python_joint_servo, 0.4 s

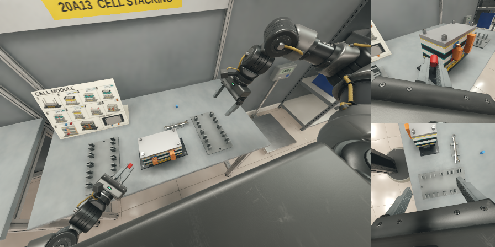R joints 84 64 -73 119 -81 12 56, 453 -323 1171, 8 37 -92, 100 0 8, 100. L joints 27 53 -100 117 40 -5 17, 394 148 985, 68 -70 -21, -73 -63 -27, 16. Torso joints 914. Base. Camera 119 -26 1601, 55 -21 -81, -35 -94 0
right.servo_j([1.461, 1.122, -1.269, 2.077, -1.409, 0.211, 0.973])
right.gripper.move(0.100)
left.servo_j([0.465, 0.924, -1.744, 2.037, 0.705, -0.089, 0.302])
left.gripper.move(0.016)
torso.move(0.914)
base.move(0.000, 0.000, 0.000)

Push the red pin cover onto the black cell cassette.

right.servo_j([1.459, 1.124, -1.269, 2.078, -1.407, 0.209, 0.972])
left.servo_j([0.136, 0.529, -1.629, 2.007, 1.187, -0.285, 0.053])
left.gripper.move(0.000)
